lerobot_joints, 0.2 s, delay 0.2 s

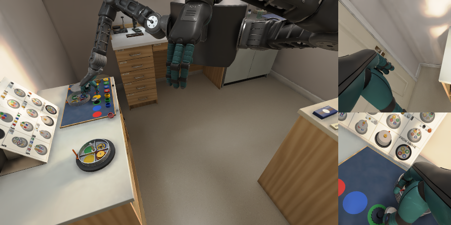R joints 35 118 -83 121 25 -26 106, 303 -609 933, 6 7 -100, 72 -69 -1, 30, tips 15 16 124, 15 77 125, 7 44 74, -10 40 66. L joints 113 34 -78 102 80 -96 66, 520 81 1338, 0 0 -100, -100 0 0, 96, tips 15 12 123, 21 -106 124, 4 -106 125, -13 -107 122. Torso joints 414. Base. Camera 872 220 1537, -66 -34 -67, -42 91 -4
{"right_j1.pos": 35.2, "right_j2.pos": 117.7, "right_j3.pos": -83.0, "right_j4.pos": 120.7, "right_j5.pos": 25.0, "right_j6.pos": -26.2, "right_j7.pos": 106.4, "right_grip.pos": 31, "right_thumb_x.pos": 15.2, "right_thumb_y.pos": 16.0, "right_thumb_z.pos": 124.3, "right_index_x.pos": 15.3, "right_index_y.pos": 77.3, "right_index_z.pos": 125.3, "right_middle_x.pos": 6.7, "right_middle_y.pos": 43.8, "right_middle_z.pos": 74.3, "right_ring_x.pos": -9.8, "right_ring_y.pos": 40.2, "right_ring_z.pos": 65.8, "left_j1.pos": 113.0, "left_j2.pos": 33.9, "left_j3.pos": -78.0, "left_j4.pos": 102.0, "left_j5.pos": 79.5, "left_j6.pos": -96.3, "left_j7.pos": 66.3, "left_grip.pos": 100, "left_thumb_x.pos": 15.1, "left_thumb_y.pos": 12.0, "left_thumb_z.pos": 123.1, "left_index_x.pos": 21.1, "left_index_y.pos": -105.7, "left_index_z.pos": 124.2, "left_middle_x.pos": 4.0, "left_middle_y.pos": -106.2, "left_middle_z.pos": 125.3, "left_ring_x.pos": -12.5, "left_ring_y.pos": -106.9, "left_ring_z.pos": 121.5, "t1.pos": 414.4, "forward.pos": 0.0, "left.pos": 0.0, "turn_left.pos": 0.0}

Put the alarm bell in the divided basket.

{"right_j1.pos": 38.6, "right_j2.pos": 118.6, "right_j3.pos": -90.2, "right_j4.pos": 113.3, "right_j5.pos": 15.6, "right_j6.pos": -6.1, "right_j7.pos": 100.9, "right_grip.pos": 31, "right_thumb_x.pos": 15.3, "right_thumb_y.pos": 16.6, "right_thumb_z.pos": 123.8, "right_index_x.pos": 15.3, "right_index_y.pos": 77.8, "right_index_z.pos": 125.1, "right_middle_x.pos": 6.6, "right_middle_y.pos": 43.8, "right_middle_z.pos": 74.4, "right_ring_x.pos": -9.8, "right_ring_y.pos": 40.2, "right_ring_z.pos": 65.9, "left_j1.pos": 113.0, "left_j2.pos": 33.9, "left_j3.pos": -78.0, "left_j4.pos": 102.0, "left_j5.pos": 79.5, "left_j6.pos": -96.3, "left_j7.pos": 66.3, "left_grip.pos": 100, "left_thumb_x.pos": 15.1, "left_thumb_y.pos": 12.0, "left_thumb_z.pos": 123.1, "left_index_x.pos": 21.1, "left_index_y.pos": -105.7, "left_index_z.pos": 124.2, "left_middle_x.pos": 4.0, "left_middle_y.pos": -106.2, "left_middle_z.pos": 125.3, "left_ring_x.pos": -12.5, "left_ring_y.pos": -106.9, "left_ring_z.pos": 121.5, "t1.pos": 414.4, "forward.pos": 0.0, "left.pos": 0.0, "turn_left.pos": 0.0}
